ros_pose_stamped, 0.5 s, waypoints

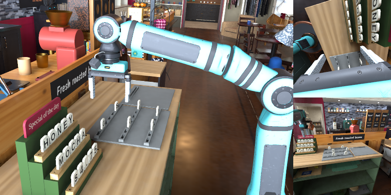R 570 252 281, 0 -1 -100, 91 41 -1, 110. Base. Camera -20 912 624, 52 -77 -36, -82 -57 5
pose: {position: {x: 0.5704, y: 0.2524, z: 0.2808}, orientation: {x: -0.543, y: -0.840, z: 0.004, w: 0.000}}
gripper: {position: 0.1096}
base: {forward: 0.0000, left: 0.0000, turn_left: 0.000}

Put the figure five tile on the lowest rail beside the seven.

finished: true
